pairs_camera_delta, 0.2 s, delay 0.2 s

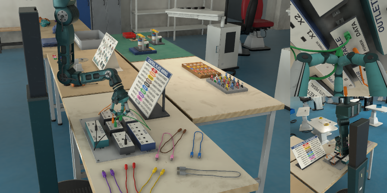R -137 107 1945, 0 93 37, -76 -24 60, 1, tips 0 -10 137, 6 3 134, -8 5 139. Base. Camera 1744, 0 -93 -37

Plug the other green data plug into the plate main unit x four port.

position x=+0 y=+0 z=+0 rotation rx=+0.0 ry=+0.0 rz=+0.1 grip=-1 thumb thumb_x=+0 thumb_y=+8 thumb_z=-4 index index_x=-4 index_y=-2 index_z=-2 middle middle_x=+11 middle_y=-6 middle_z=-8 | base forward=+0 left=+0 turn_left=+0.0
